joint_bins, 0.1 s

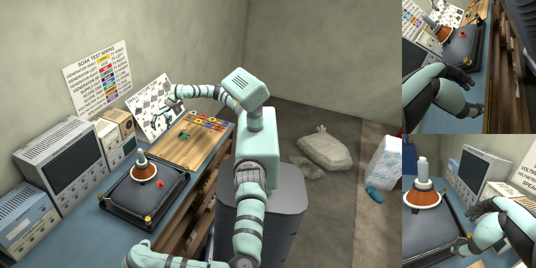R joints 52 67 -26 114 105 -71 56, 499 -156 1034, -12 47 -87, 92 39 8, 54, tips 13 6 104, 20 72 106, 5 73 105. L joints -8 88 16 95 150 -90 -43, 378 465 953, -1 0 -100, -37 93 0, 36, tips 13 -15 104, 20 -63 106, 6 -64 105. Torso joints 224. Base. Camera 133 874 1868, 12 -77 -63, -99 -16 0

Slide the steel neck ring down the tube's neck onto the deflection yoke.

117 134 136 124 138 127 107 171 128 128 128 128 128 128 128 128 128 128 128 128 128 128 128 128 114 128 128 128 128 128 128 128 128 128 128 128 128 128
